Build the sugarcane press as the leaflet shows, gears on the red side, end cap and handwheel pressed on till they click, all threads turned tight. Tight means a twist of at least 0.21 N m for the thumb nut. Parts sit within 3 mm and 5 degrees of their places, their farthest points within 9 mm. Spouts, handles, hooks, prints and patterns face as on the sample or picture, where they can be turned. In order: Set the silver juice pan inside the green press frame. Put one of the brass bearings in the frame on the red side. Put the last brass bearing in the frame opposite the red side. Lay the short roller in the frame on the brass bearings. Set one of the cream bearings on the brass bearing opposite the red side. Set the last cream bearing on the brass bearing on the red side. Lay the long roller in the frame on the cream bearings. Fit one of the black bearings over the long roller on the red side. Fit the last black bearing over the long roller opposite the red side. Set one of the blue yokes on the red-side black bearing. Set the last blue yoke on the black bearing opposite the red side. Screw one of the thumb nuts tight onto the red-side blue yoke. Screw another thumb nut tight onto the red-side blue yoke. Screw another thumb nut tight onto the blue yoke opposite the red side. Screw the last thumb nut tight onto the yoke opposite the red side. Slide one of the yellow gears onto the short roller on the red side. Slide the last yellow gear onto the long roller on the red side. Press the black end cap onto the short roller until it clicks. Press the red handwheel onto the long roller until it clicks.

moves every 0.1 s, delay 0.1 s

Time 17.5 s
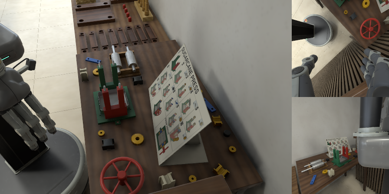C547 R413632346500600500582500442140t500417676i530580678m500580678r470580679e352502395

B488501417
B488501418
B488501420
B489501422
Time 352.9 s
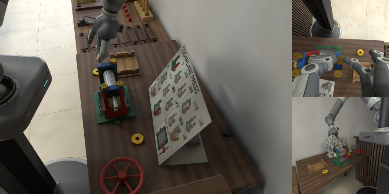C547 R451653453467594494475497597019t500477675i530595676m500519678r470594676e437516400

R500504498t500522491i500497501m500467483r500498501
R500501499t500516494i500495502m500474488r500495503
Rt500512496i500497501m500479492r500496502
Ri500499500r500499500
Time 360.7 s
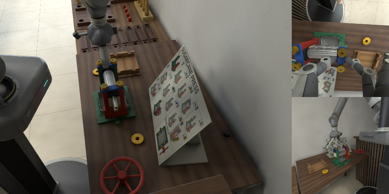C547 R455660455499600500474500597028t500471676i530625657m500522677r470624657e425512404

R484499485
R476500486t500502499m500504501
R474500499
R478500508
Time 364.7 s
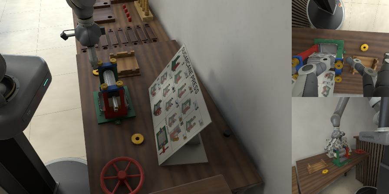C547 R445660451500600499474501596033t500470676i530625657m500527678r470625657e420509400

R508500510m500497500
Rm500496500
Rm500496500
hold
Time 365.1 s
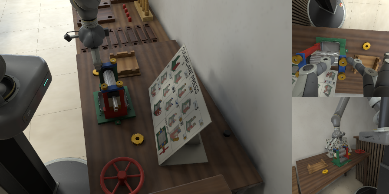C547 R449660449499600500473500596035t500471676i530625657m500529679r470625657e421509400

R501500500m500494499
R508501502m500493498
R517500503m500493498
R521500499m500492498
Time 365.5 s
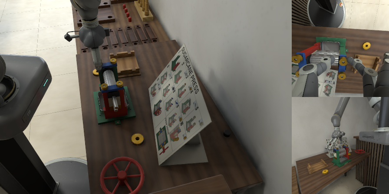C547 R449660449500600500473500596036t500471676i530625657m500530679r470625657e422509400

R519500494
R508500511m500490498e501505509
R495500535m500491498
R488500528m500498499
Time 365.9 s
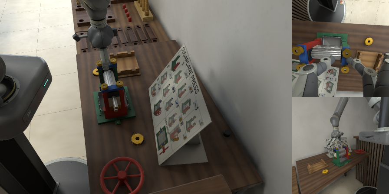C547 R456660450499600500474500597030t500471676i530625657m500525678r470625657e425511401

R488501500m500504501
R485499485m500505501
R477499487t500502499
R475500500
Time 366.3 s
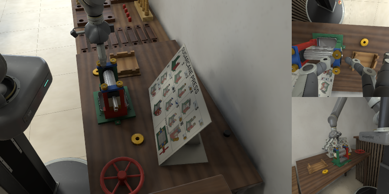C547 R452660454500600500474500596031t500470677i530625657m500524678r470625657e423511403

R478501508
R492500491t500505498
R508500467t500507498
R514500473t500503499
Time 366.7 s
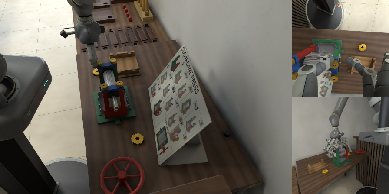C547 R444660455500600499474500596035t500468676i530625657m500526678r470625657e419510402

R512500497
R515500511t500499501
R522500511
R524500501m500496499
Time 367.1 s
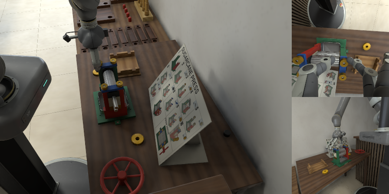C547 R448660448499600500473500596034t500472675i530625657m500529679r470625657e421509400

R519500493m500494499
R507500511
R495500536m500492498
R489500528m500498499
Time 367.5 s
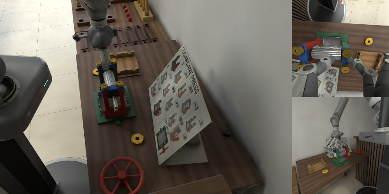C547 R456660450499600500474500597033t500471676i530625657m500527678r470625657e425511401

R488500500m500501500
R484499485
R476500486
R474501500t500502499
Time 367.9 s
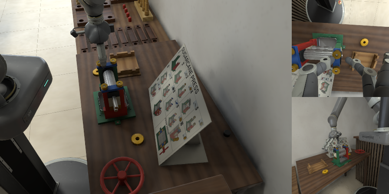C547 R452660455500600500474500596033t500469676i530625657m500525678r470625657e423511403

R479500509t500503499m500501500
R493500492t500506498
R508500467t500507498
R513499472t500504499
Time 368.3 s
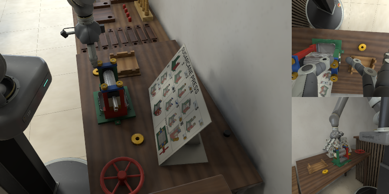C547 R444660453500600499474501596034t500469676i530625657m500526678r470625657e420510402

R512499497t500500501
R515500512t500499501
R521501511m500495499
R523500500m500494499
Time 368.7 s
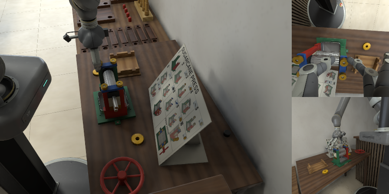C547 R449660449499600500473500596035t500472676i530625657m500531679r470625657e422509399

R518499493m500494499
R506500511m500492499e501504509
R495500536
R489500528m500498500
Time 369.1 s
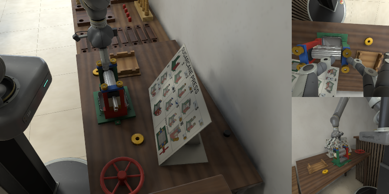C547 R456660450499600500474500597032t500471676i530625657m500527678r470625657e425511401

R488500501m500502500
R484499485
R476500486
R480501495
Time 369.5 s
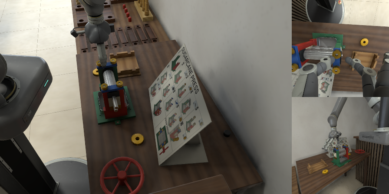C547 R452659455500600500474500596032t500470676i530625657m500525678r470625657e423511403

Rt500503499
hold
Rt500505498
Rt500503499m500498500
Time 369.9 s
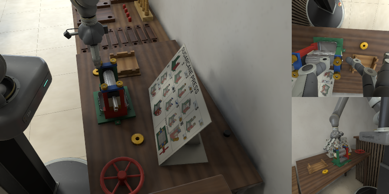C547 R447660453500600500474500597035t500468677i530625657m500526678r470625657e420510403

R505500499t500502499m500495500
R511501495t500502499
R510501495t500501500m500495500
R504500498m500495500
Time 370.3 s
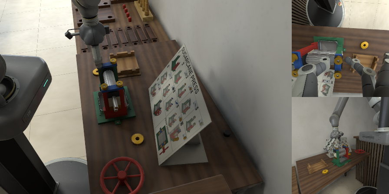C547 R449660452500600500474500597030t500469676i530625657m500523678r470625657e422510402

Rt500501500m500498500
Rt500509497i500497503m500486494r500497503
R501500499t500520493i500493506m500472487r500494505
Rt500528488i500493506m500460477r500493506
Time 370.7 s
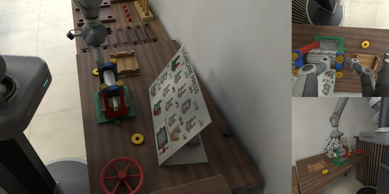C547 R450660452500600500474500596026t500471676i530624657m500520678r470624657e422511402

R501499498500502500500t500524490i500492506m500461478r500492506
R501499498500518500500t500525490i500492506m500459477r500492506
R500499499500536500500t500524490i500492506r500492506
R500499499500531500500i500492505r500492505
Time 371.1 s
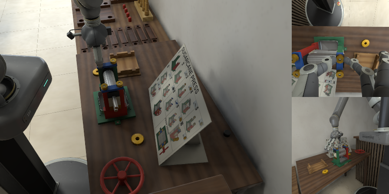C547 R450660452500600500484500599019t500476674i530615665m500518677r470615664e422511402

R500499499500513500500i500492505r500492505
Ri500493504r500492505
Ri500492504r500492505
R500499499500502499500r500492505
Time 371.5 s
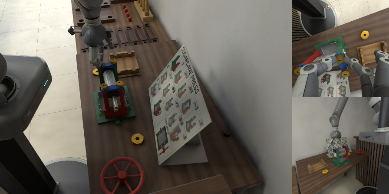C547 R450660452499600500511500599019t500476674i530606671m500518677r470607670e420510403

R500499499500518499500i500494503r500493503
R500499499500537500500i500494503r500496502
R500499499500532500500
R500500499500514500500r500498501
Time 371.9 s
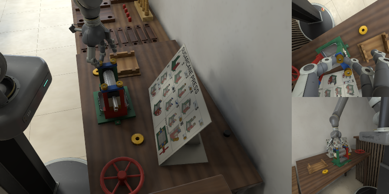C547 R450660452500600500529500596019t500476674i530599674m500518677r470597675e418510404

hold
hold
R500500499500522500500
R500500499500540499500
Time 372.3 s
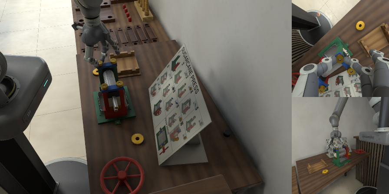C547 R450660452500600499547501588019t500476674i530595676m500519677r470595676e418510405

R500500499500531499500
hold
R496501503
hold
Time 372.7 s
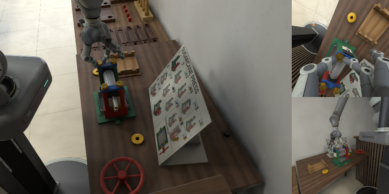C547 R451660451500600499577501563017t500476674i530595676m500517677r470595676e415510406

Rt500518493m500469484
Rt500506498m500489496
Rt500499500m500501500
Rt500498500m500502500
Rt500497500m500502500
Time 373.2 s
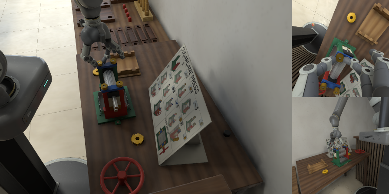C547 R451660451500600499578500563021t500475674i530595676m500519677r470595676e415510406

R498501502
Rt500498500
R500500500m500499499
Rt500501500
Rt500503500
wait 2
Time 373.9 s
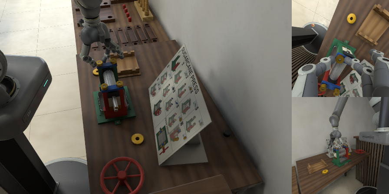C547 R450660452500600499577500563026t500473674i530595676m500522677r470595676e415510407

Rt500503499
Rt500501501i500529481m500495499r500529481
Rt500508498i500524486m500484494r500523486
Rt500516495i500511493m500473489r500511493
Rt500519493i500493505m500471487r500493505
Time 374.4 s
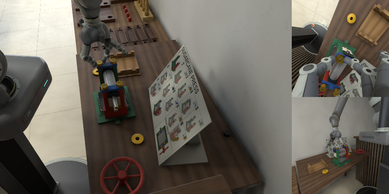C547 R450660452500600499577500563023t500474675i530615665m500521677r470615665e415510407

Rt500520492i500492506m500470485r500492505
Rt500522491i500492505m500466483r500492505
Rt500525489i500493504m500463480r500492505
Rr500492505
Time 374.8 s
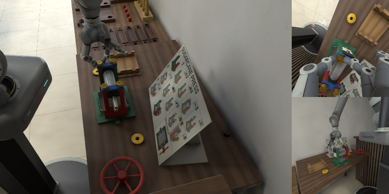C547 R450660452500600499578501563021t500475674i530609669m500519677r470608669e415511407

Rt500526489i500494503m500461479r500492505
Ri500493503
hold
R500500500501502500500i500494503r500499500
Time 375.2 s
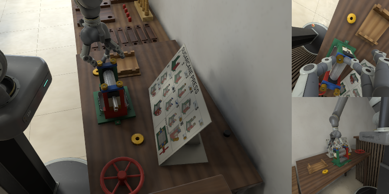C547 R450660452500600499578501563020t500476674i530599674m500519677r470599675e415511407

R500500500501510500500
R500500500500518500500
R500500500500513500500r500498501e493500505
R500500499500505500500
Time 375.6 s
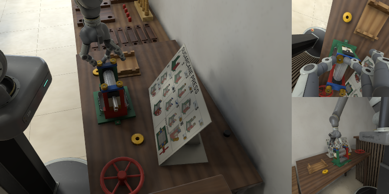C547 R450660452500600500586501551019t500477674i530595676m500519677r470598675e415511407

hold
hold
R500500500500521499500
R500500500500539499500
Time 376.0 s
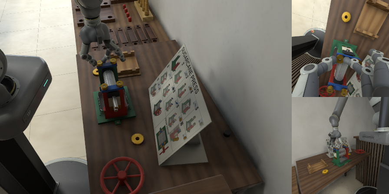C547 R450660452499600500590501544018t500477674i530595677m500518676r470596676e413511408

R499501500500529500500
R499505499500511500500t500519492m500469483r500499500
Ri500501499m500469483
Rt500516493m500468482
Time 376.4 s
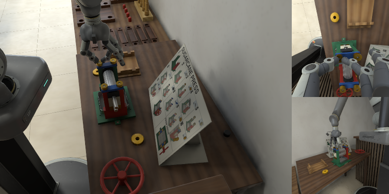C547 R451658452500600500599500512007t500484672i530595677m500514675r470595676e411510409

R498506499r500501499
Rt500510497i500508496m500477489r500508496
Rt500497502i500517491m500497499r500517491
Rt500488504i500522487m500512503r500522487
Rt500486504m500514503r500522485
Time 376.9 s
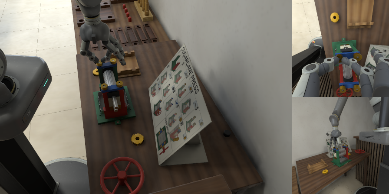C547 R451658452500600500599500512007t500484672i530602672m500514675r470602673e410510409

Rt500483505i500515489m500516504r500515489
Rt500481506m500509502r500508493
Rt500479506m500502500
Rt500478507r500503498
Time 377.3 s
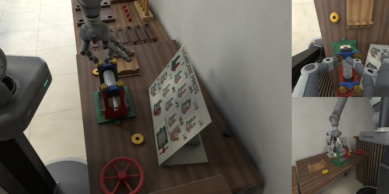C547 R451658452500600500599500511022t500482672i530621660m500527678r470623659e411510409

Rt500476507r500504496
Rt500474507m500499500r500503497
R495507499t500473507
Rt500474506
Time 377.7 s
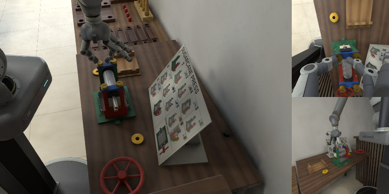C547 R452658452500600500599500510027t500478673i530624657m500528678r470625657e411510409

Rt500502500
Rt500512497
R501498499t500515497
R501499499
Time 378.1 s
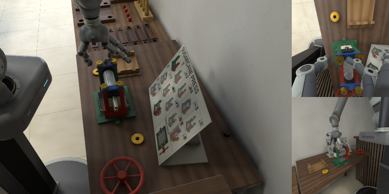C547 R450660452500600500599500511043t500461678i530625657m500527678r470625656e411511410

hold
hold
hold
hold
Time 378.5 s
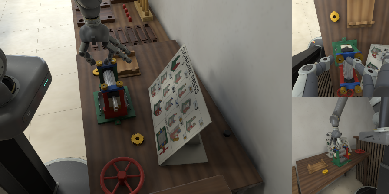C547 R451660452500600500599500511034t500470676i530625657m500527678r470625656e411511409

Rt500506500m500495500
hold
Rt500506500m500495500
Rt500500499m500495500
Rm500495500
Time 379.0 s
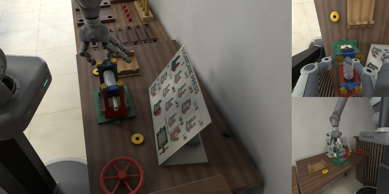C547 R450660452500600500599500511025t500474677i530625657m500523678r470625656e411511409

Rt500507498i500499500m500493498r500499501
Rt500519494i500496504m500478491r500494505
Rt500529488i500493506m500464481r500493506
Rt500531486i500492506m500460477r500493506
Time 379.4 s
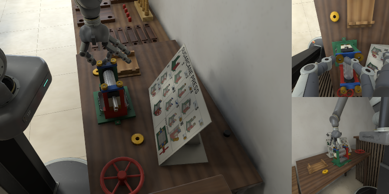C547 R450660452500600500599500511022t500475676i530623659m500520678r470622659e411511409

Ri500492506m500459477r500492506
Ri500492506r500492506
Ri500492505r500492506
Ri500492505r500492505
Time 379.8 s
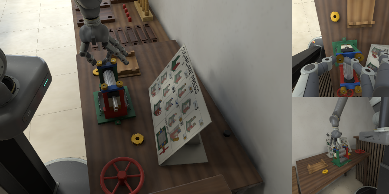C547 R450660452500600500599500511020t500476675i530613666m500520678r470613666e411511409

Ri500492505r500492505
Ri500492505r500492505
R501499500500507500500i500492505r500492505
R501499500500517500500i500493504
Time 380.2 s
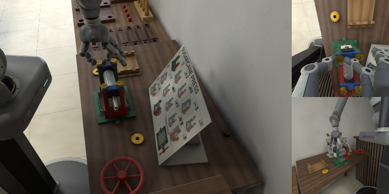C547 R450660452500600500599500510020t500476675i530603673m500520678r470604672e411511409

R501499500500518500500
hold
hold
hold
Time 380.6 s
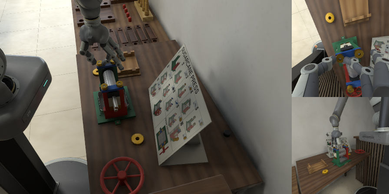C547 R450660451499600499600501492020t500476675i530598676m500519677r470599675e410511410

R500499502500522499500
R500499502500540499500
R501500503500530499500
R501501501500511500500
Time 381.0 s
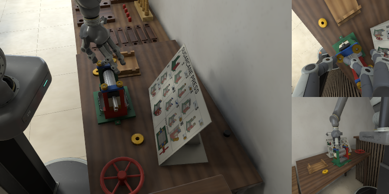C547 R450659451500600500593500464017t500478675i530597676m500519677r470599675e407511411

Rt500518492m500468482r500501499
Rt500519492m500467482
hold
R499505501t500511495i500507496m500477488r500507496
Rt500497501i500519488m500496498r500516490
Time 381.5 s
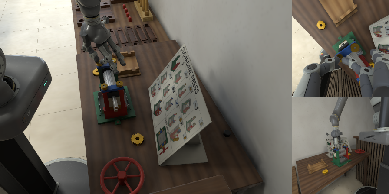C547 R451658452500600500590500456005t500486672i530598676m500514675r470600674e407511411

Rt500486503i500520487m500511502r500516490
Rt500484504i500516489m500514503r500516489
Rt500482505i500512490m500516504r500513490
Rt500480506i500508493m500509502
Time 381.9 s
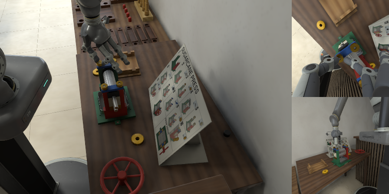C547 R451658451500600500589500455017t500483672i530618662m500524677r470618662e407511411

Rt500478506m500502500
Rt500477506m500499500
Rt500491502
Rt500503499
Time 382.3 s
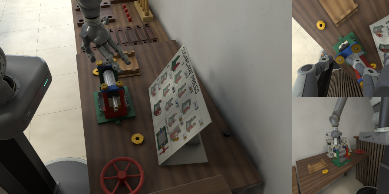C547 R450660452500600500589500455040t500465677i530624657m500528678r470623658e407511412

Rt500508499m500499500
R500500499t500508499
Rt500506499m500495500
Rt500507499m500494499
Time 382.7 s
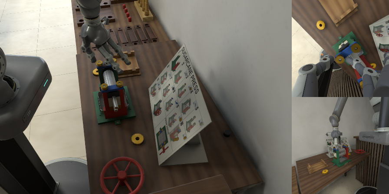C547 R450660452500600500589500455036t500468677i530624657m500527678r470623658e407511412

Rt500506500m500494500
Rt500506500m500494500
Rt500505500m500495500
Rt500502499m500499499
Rt500511496i500497503m500483493r500499500
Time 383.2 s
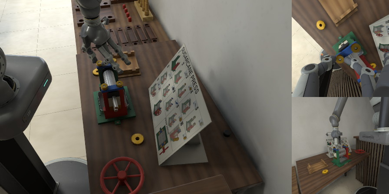C547 R450660452500600500589500455023t500475676i530624657m500521679r470623658e407511412

Rt500522490i500495505m500468484r500496503
Rt500530486i500493506m500458476r500493506
Rt500529487i500492506m500459477r500493505
Ri500492506r500494504
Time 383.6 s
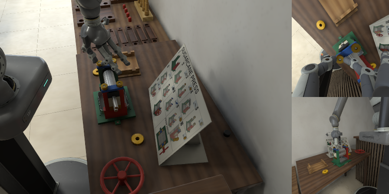C547 R450660452500600500589500455019t500477675i530619662m500519677r470615665e407511412

Ri500492506r500495504
Ri500492505r500492505
Ri500492505
Ri500492505r500495503
